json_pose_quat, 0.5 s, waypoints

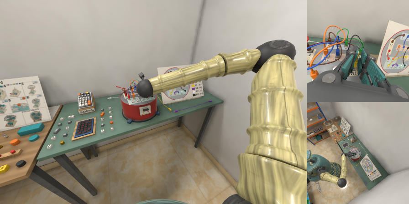R 757 -174 190, 89 -21 -40, -23 -97 0, 11. Base. Head -18 34. Camera 134 -28 495, 79 -26 -56, -31 -95 0
{"arm": {"position": [0.757, -0.174, 0.190], "rotation": [0.064, 0.831, -0.095, 0.544], "gripper": 0.011}, "base": [0.000, 0.000, 0.000], "head": [-0.313, 0.593]}

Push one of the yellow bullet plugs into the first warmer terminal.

{"arm": {"position": [0.752, -0.174, 0.176], "rotation": [0.062, 0.836, -0.096, 0.537], "gripper": 0.001}}
